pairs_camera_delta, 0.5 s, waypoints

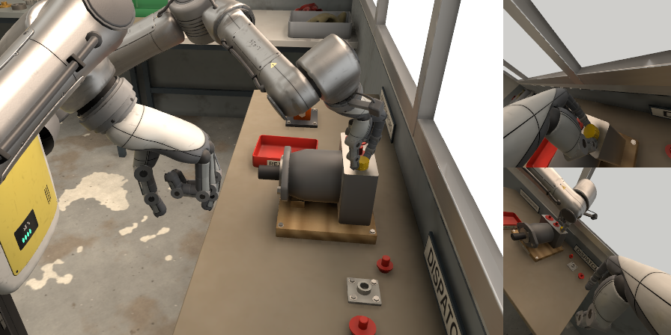R -87 45 557, 1 85 53, 99 -8 11, 27, tips 14 21 134, 17 81 135, 7 47 80, -11 43 72. L 209 -17 830, 1 85 53, -71 38 -60, 12, tips 15 -30 134, 16 -68 135, 7 -48 68, -11 -47 60. Base. Camera 595, -1 -85 -53

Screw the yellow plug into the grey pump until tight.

R: position x=+0 y=+0 z=+1 rotation rx=-0.1 ry=+0.0 rz=+0.0 grip=+1 thumb thumb_x=+0 thumb_y=+0 thumb_z=+0 index index_x=+0 index_y=+0 index_z=+0 middle middle_x=+0 middle_y=+0 middle_z=+0 ring ring_x=+0 ring_y=+0 ring_z=+0 | L: position x=+2 y=+2 z=+1 rotation rx=+0.4 ry=+53.6 rz=+33.5 grip=-12 thumb thumb_x=-2 thumb_y=-17 thumb_z=-5 index index_x=+3 index_y=+17 index_z=-5 middle middle_x=+0 middle_y=+0 middle_z=+1 ring ring_x=+0 ring_y=+0 ring_z=+0 | base forward=+0 left=+0 turn_left=+0.0
